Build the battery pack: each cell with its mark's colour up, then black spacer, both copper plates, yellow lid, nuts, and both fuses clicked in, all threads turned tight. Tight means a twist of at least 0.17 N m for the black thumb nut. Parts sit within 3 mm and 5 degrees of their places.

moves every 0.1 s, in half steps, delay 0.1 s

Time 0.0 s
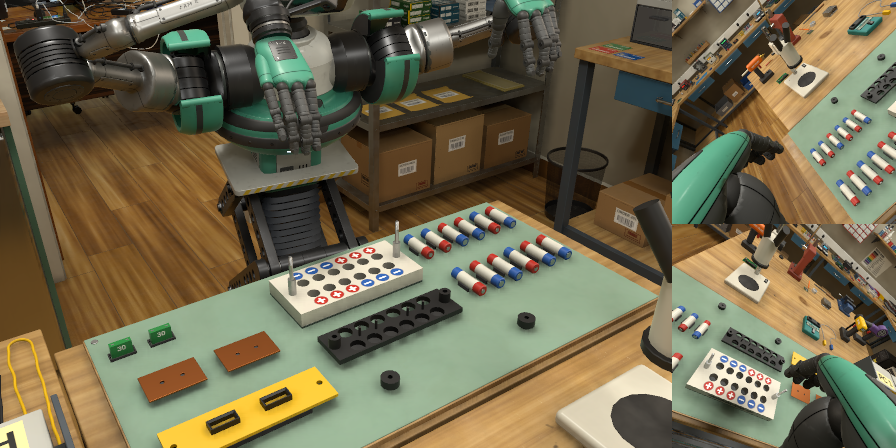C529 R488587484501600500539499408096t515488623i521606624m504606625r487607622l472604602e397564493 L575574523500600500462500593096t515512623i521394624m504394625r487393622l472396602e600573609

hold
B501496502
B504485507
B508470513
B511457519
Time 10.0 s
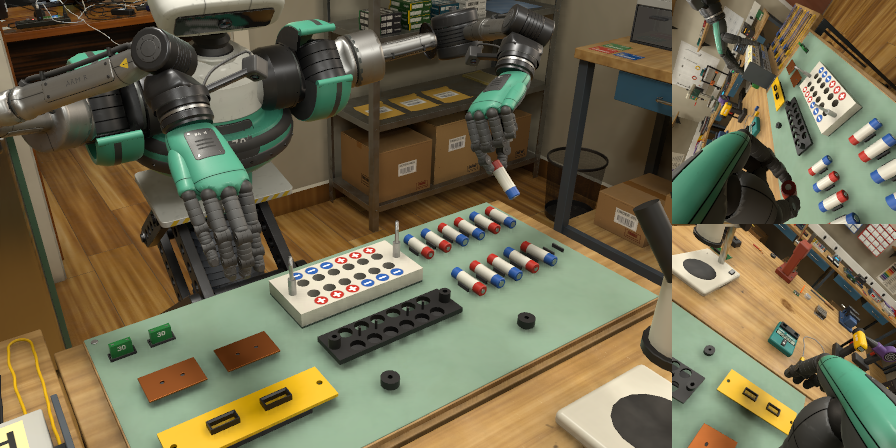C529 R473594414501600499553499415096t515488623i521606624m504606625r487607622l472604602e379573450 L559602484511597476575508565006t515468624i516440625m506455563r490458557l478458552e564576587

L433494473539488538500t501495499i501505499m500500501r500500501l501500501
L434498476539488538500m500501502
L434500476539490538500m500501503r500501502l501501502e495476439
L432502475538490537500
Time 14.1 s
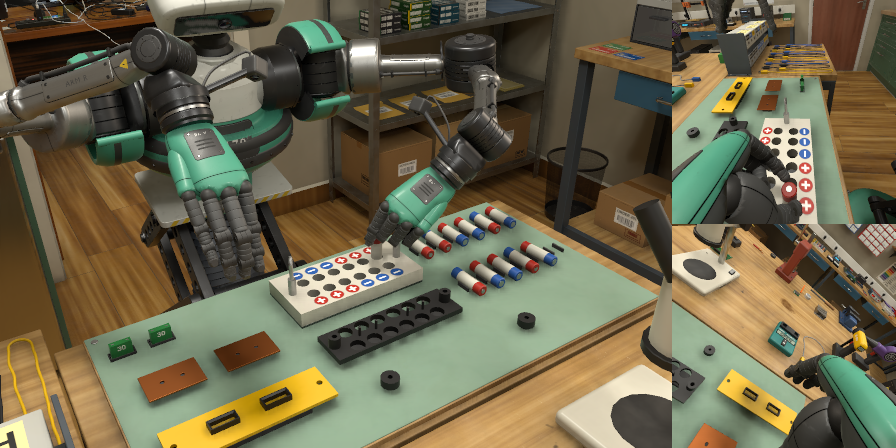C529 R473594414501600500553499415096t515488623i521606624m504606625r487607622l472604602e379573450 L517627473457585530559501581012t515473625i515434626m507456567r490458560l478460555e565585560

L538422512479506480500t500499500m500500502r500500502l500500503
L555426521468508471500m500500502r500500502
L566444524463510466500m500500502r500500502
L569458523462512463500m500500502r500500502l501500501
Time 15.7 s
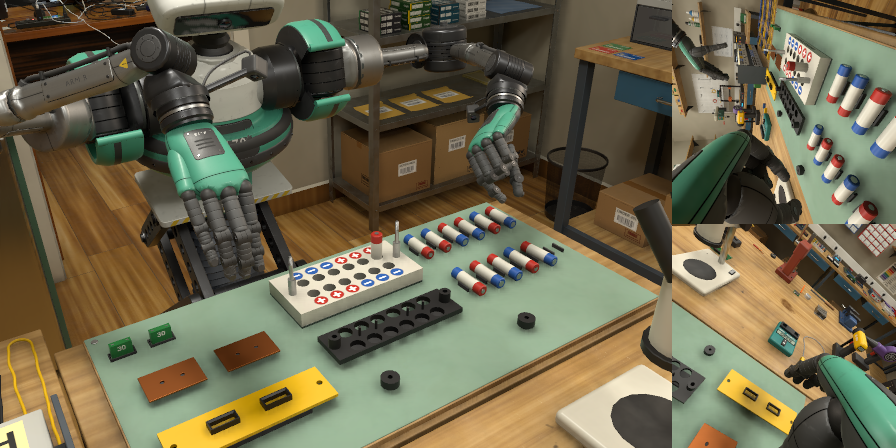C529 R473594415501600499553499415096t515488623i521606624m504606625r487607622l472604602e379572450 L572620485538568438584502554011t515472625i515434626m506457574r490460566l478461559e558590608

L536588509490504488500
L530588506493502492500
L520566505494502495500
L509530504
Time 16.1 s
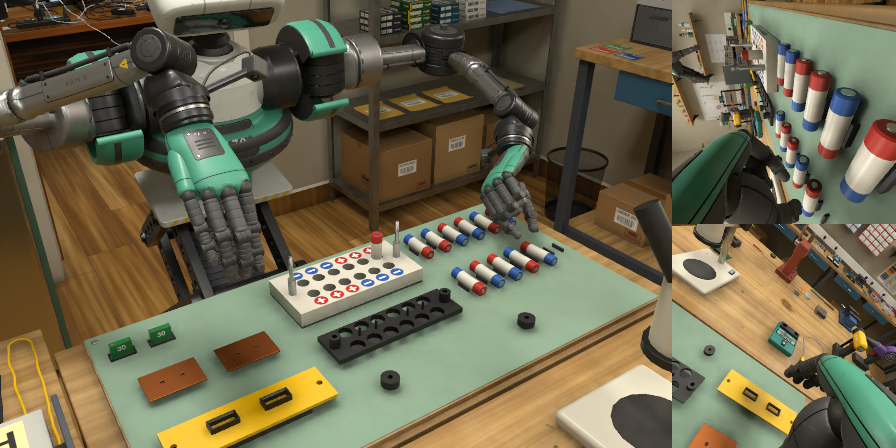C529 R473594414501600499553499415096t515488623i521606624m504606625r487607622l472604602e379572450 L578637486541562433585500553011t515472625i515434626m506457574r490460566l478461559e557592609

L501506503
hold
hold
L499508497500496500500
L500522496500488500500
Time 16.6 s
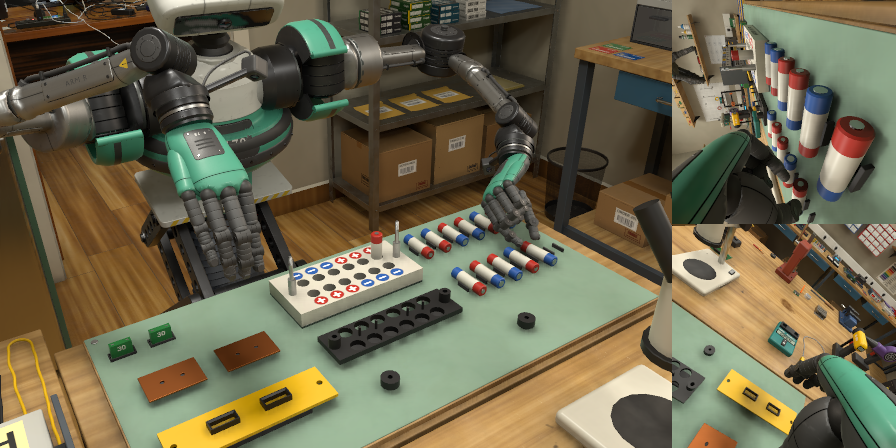C529 R473594414501600499553499415096t515488623i521606624m504606625r487607622l472604602e379572450 L578638487542561433585500553011t515472625i515434626m506457574r490460566l478461559e557592609

L497524496500488500500
hold
hold
Li500497500
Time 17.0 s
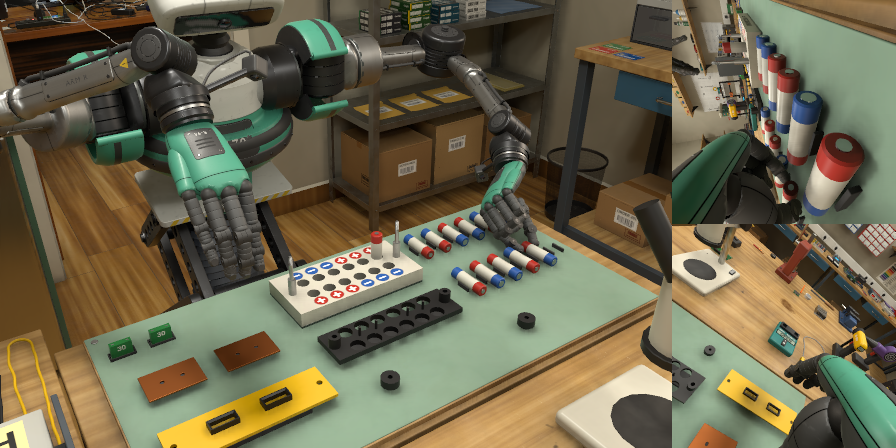C529 R473594415501600499553499415096t515488623i521606624m504606625r487607622l472604602e379572450 L578642487545561435582500558010t515472625i515437625m506457574r490460566l478461559e557592610

hold
hold
Li500496501
Lt499497500i499498501
Lt500494500i500502501
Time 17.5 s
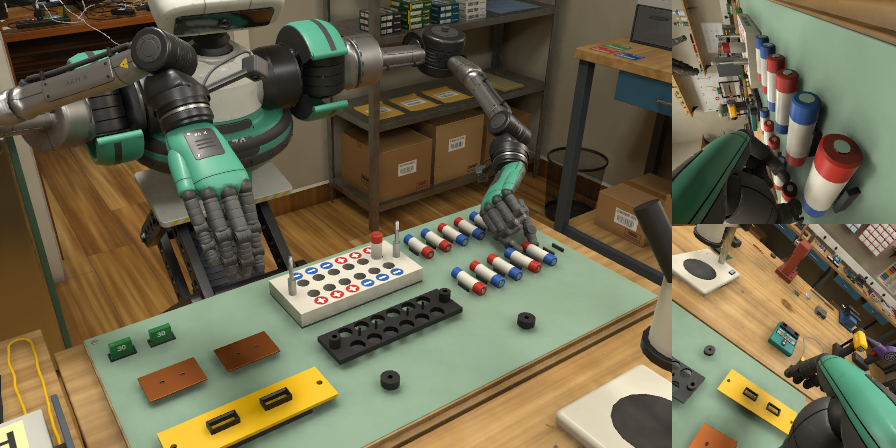C529 R473594415501600499553499415096t515488623i521606624m504606625r487607622l472604602e379572450 L578642486545561435582500558011t515472625i516436625m506457574r490460566l478461559e557592609

Lt500494499i500504500
Lt500499500i500505500
Li500506500
Lt500494499i500504499
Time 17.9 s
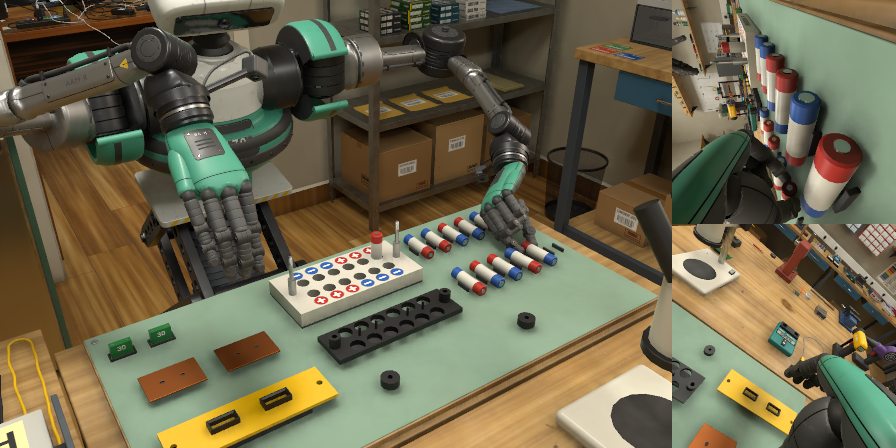C529 R473594414501600499553499415096t515488623i521606624m504606625r487607622l472604602e379572450 L578642486545561435582500558007t515469625i515439626m506457574r490460566l478461559e557592609

Lt501488497i501508497m500500497r500500498l501500498
Lt502484495i502511495r500500497
L500498500m500500497l501499497
L496478498502500501500m500500497r500500497
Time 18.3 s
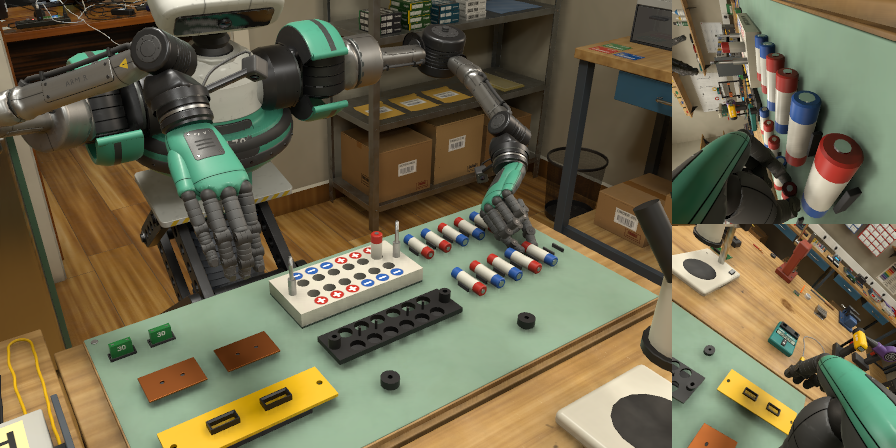C529 R473594414501600499553499415096t515488623i521606624m504606625r487607622l472604602e379572450 L578642486545561435582500558005t515467625i515439625m506456572r490460564l479461557e557592609

L491452496504500502500t501487496m500500497r500500497l501500498
L473428487512500508500m500500497l500500498
L454416479520500514500m500500497r500500497l500500498
L446410473523500516500
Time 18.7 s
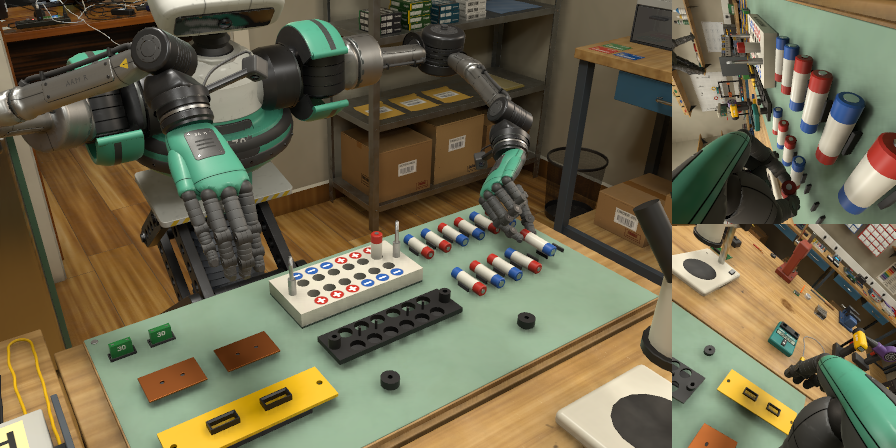C529 R473594415501600499553499415096t515488623i521606624m504606625r487607622l472604602e379572450 L574631484542567439582500557004t515467624i515439625m506456568r490460561l479460555e559591607

L444410470525500517500m500500497r500499497l500499498
L440414468529500519500
L434420467532502521500m500500497r500499498l500499498
L426434461537502525500e522460397
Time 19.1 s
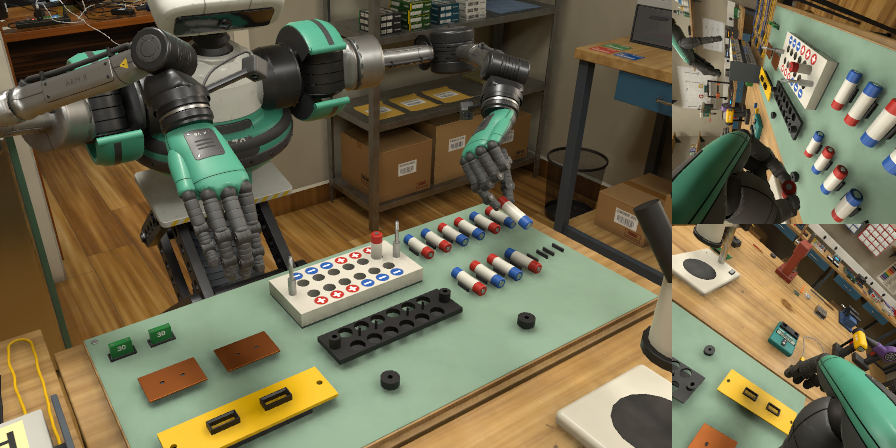C529 R473594414501600499553499415096t515488623i521606624m504606625r487607622l472604602e379572450 L562614479533582454582499557004t515467624i515439625m506456565r490459558l478459552e564587592

L417448456540502527500
L411466454544502529500m500499499r500499499
L408482452545502531500
L409492450547500532500e482472379
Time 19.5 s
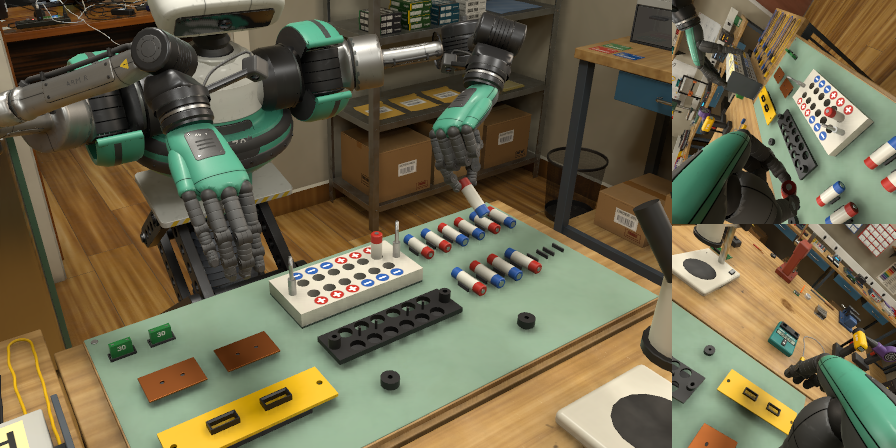C529 R473594414501600499553499415096t515488623i521606624m504606625r487607622l472604602e379573450 L543605471514597481583499555005t515467624i515439625m506456563r490458556l478459551e565579568

L409498450547502532500e471478378
L409500450547502532500e461484385
L408502452545502531500
L408502452545502531500
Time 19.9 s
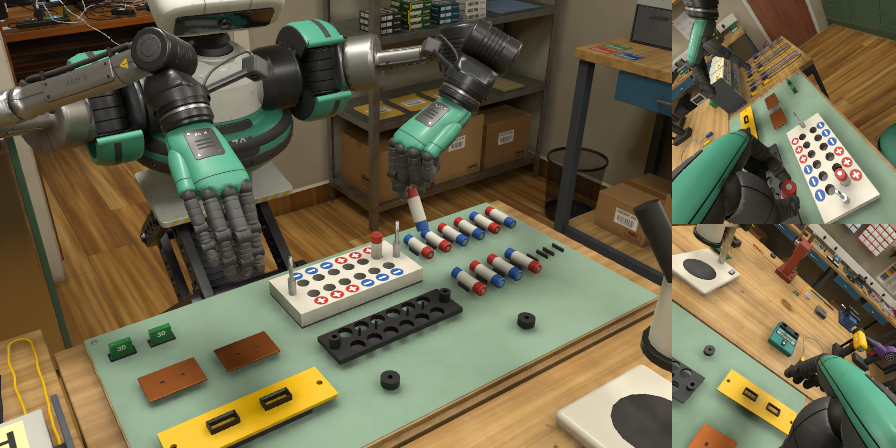C529 R473594414501600499553499415096t515488623i521606624m504606625r487607622l472604602e379572450 L523604462491598516584499554005t515467624i515439625m507455563r490458556l478459551e557575543

L408506452545502531500
L410514453538500526500
L412522456530500520500
L424536464521500515500
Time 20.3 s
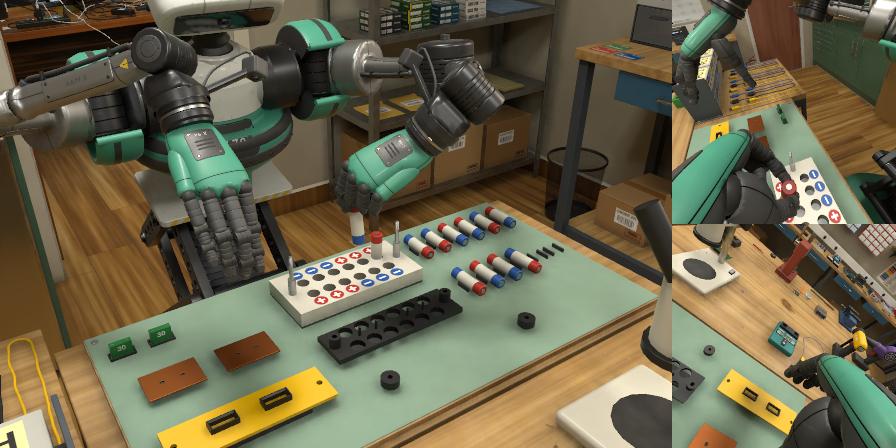C529 R473594414501600499553499415096t515488623i521606624m504606625r487607622l472604602e379572450 L503606453472585544585500553005t515467624i515439625m507455563r490458556l478459551e543580522

L438548471513500509500
L464562482506500505500
L487568494
L500550500
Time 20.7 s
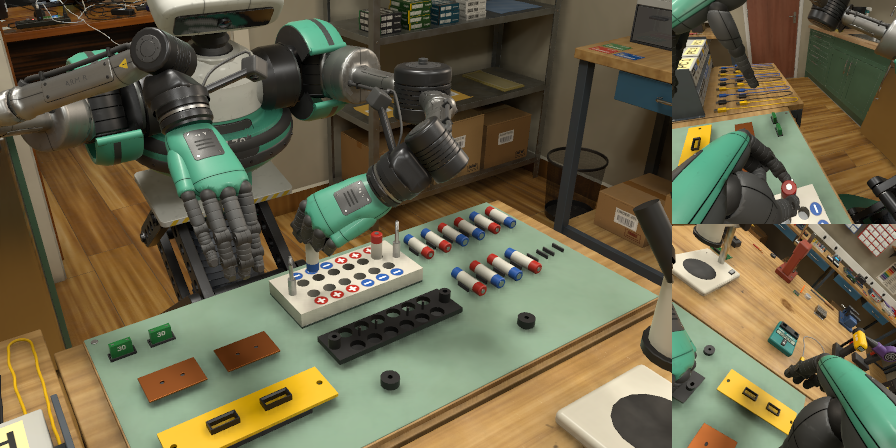C529 R472594414501600499553499415096t515488623i521606624m504606625r487607622l472604602e379572450 L491617448467579552585500553005t515467624i515439625m507455563r490458556l478459551e537588516

L502520501
hold
hold
L499500502
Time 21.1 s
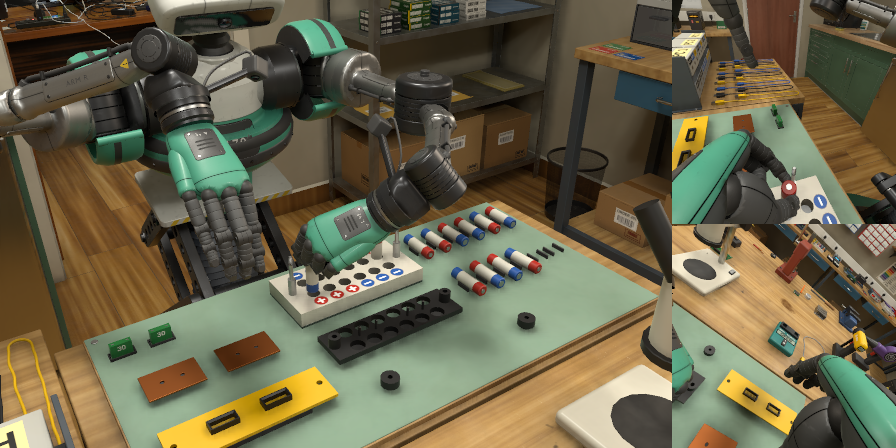C529 R473594414501600499553499415096t515488623i521606624m504606625r487607622l472604602e379572450 L491622448467579552585501553005t515467624i515439625m507455563r490458556l478459551e538589517

L501504503498500499500
L501508503
L502512501
L500518500
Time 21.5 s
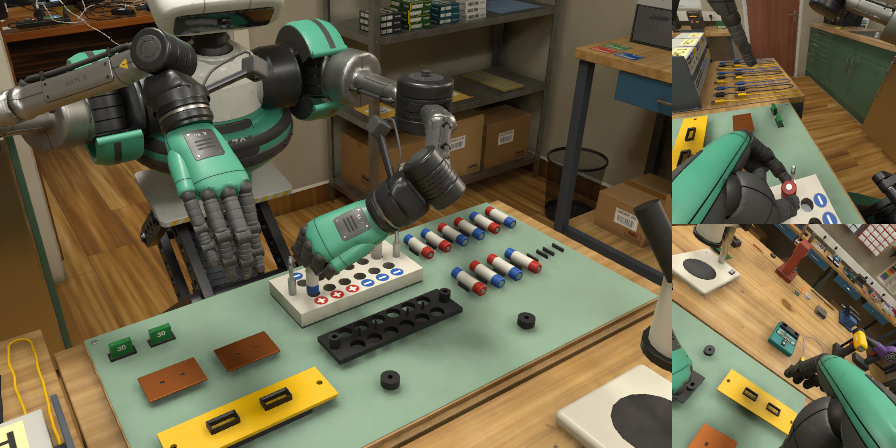C529 R473594414501600499553499415096t515488623i521606624m504606625r487607622l472604602e379572450 L492623448468579551585501553005t515467624i515439625m507455563r490458556l478459551e538590517

L500522500
L500522500
L500518500
hold
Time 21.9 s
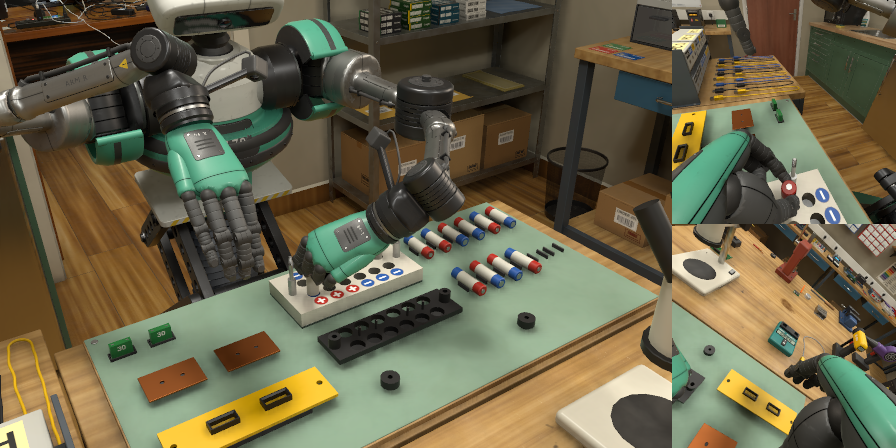C529 R473594414501600499553499415096t515488623i521606624m504606625r487607622l472604602e379572450 L492628448467579551585501553005t515467624i515439625m507455563r490458556l478459551e538592517

L499502502
hold
hold
Lt501491497i502510497r500499500
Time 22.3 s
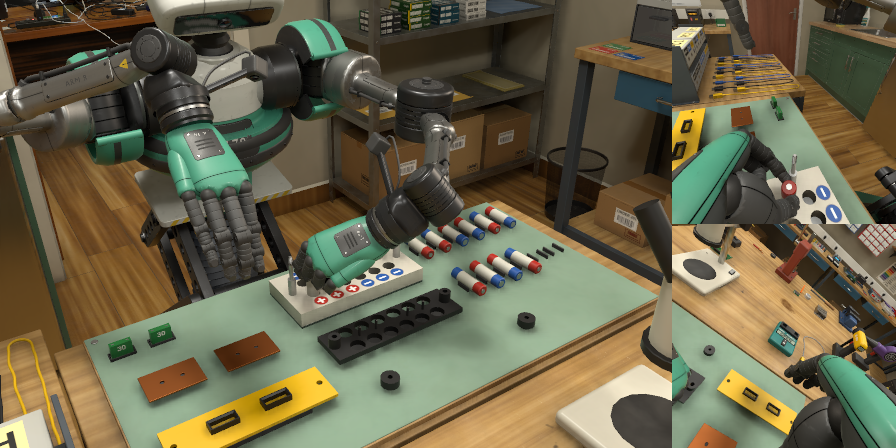C529 R473594414501600499553499415096t515488623i521606624m504606625r487607622l472604602e379572450 L492628448468579551585501553005t515467624i515439625m507455563r490458556l478459551e538593517

Lt500497499i500503499
Lt500501500i500499500r500501500
Lt500501500r500501500
Lt500502500i500498500
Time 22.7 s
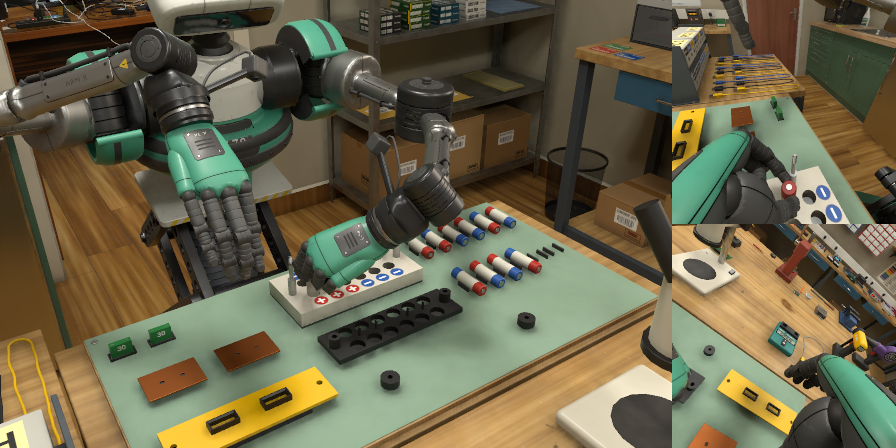C529 R473594414501600499553499415096t515488623i521606624m504606625r487607622l472604602e379572450 L492628448467579551585501553007t515468624i515437625m507455563r490458556l478459551e538593517

Lt500502500i500498500
Li500498500
Lt501502500m500501503r500501502l500501501
L504496502498500499500m500500504r500501504l501503503
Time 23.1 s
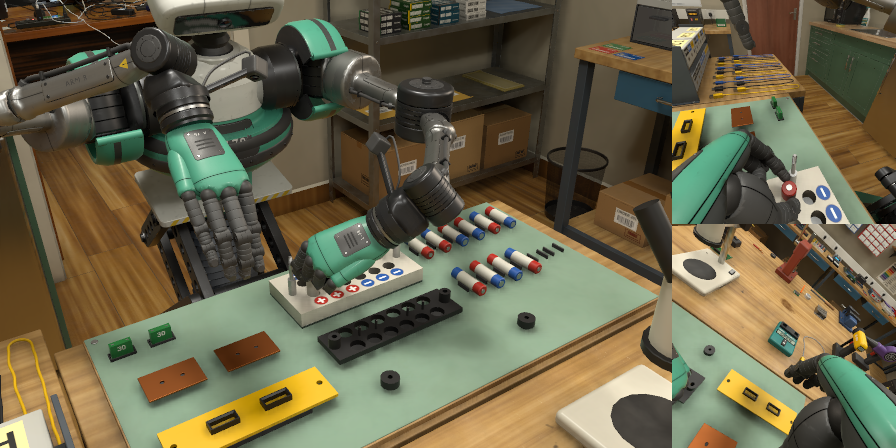C529 R473594414501600499553499415096t515488623i521606624m504606625r487607622l472604602e379572450 L492628448467579551585501553011t515470624i515435625m507455563r491459557l478459551e538593517

L520478510490500493500t500501500m500502505l500502505
L540462522478500487500m500501506r499501506
L564474537466500479500m500499504l500500503e572468571
L582500546459500475500m500499504r500500504e579476593
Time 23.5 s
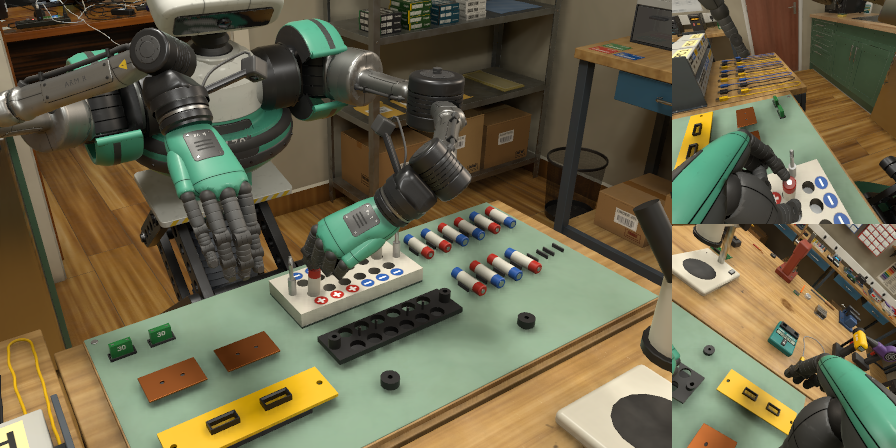C529 R472594414501600500553499415096t515488623i521606624m504606625r487607622l472604602e379572450 L500624452475589539585500553011t515471624i515434626m507457570r490460563l478461557e548588526

L589512546456500471500l501500502e573486601
L587510546454500471500r500500502e563492607
L581508545454500471500m500500502l501500502e552496611
L579506544454500471500l500500501e541500614
